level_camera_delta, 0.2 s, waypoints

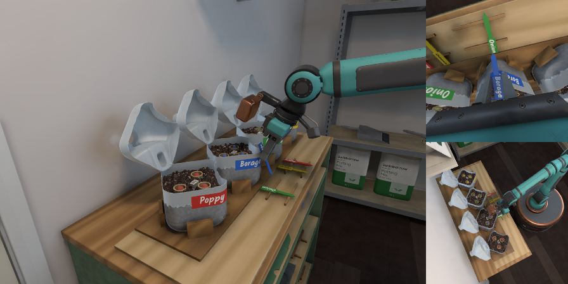R 148 303 685, -33 92 20, -53 0 -85, 22. Camera 436, -1 36 93, 100 2 0

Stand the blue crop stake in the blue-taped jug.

R497449501506500509498
